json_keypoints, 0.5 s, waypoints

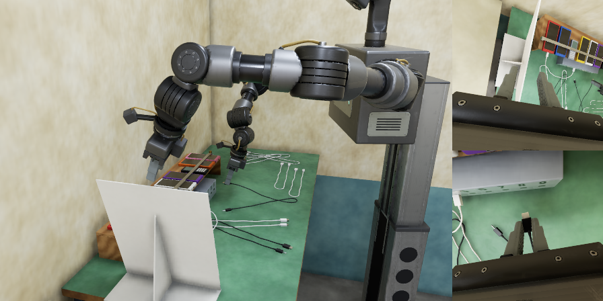R 518 -215 93, 31 -3 -95, -12 -99 0, 15. L 673 430 403, 34 -34 -87, -24 -93 27, 35. Base. Camera 484 1240 732, 3 -94 -33, -100 -3 0
{"right": {"points": [481.1, -210.8, 206.8, 520.4, -197.6, 92.8, 516.2, -232.2, 92.7]}, "left": {"points": [631.2, 471.8, 507.5, 665.8, 404.9, 410.1, 679.2, 455.9, 395.3]}, "base": [0.0, 0.0, 0.000]}

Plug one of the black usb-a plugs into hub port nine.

{"right": {"points": [508.0, -241.6, 156.2, 547.2, -240.9, 42.4, 542.4, -260.3, 42.3]}, "left": {"points": [631.4, 473.0, 507.0, 666.0, 406.1, 409.6, 679.4, 457.0, 394.8]}}
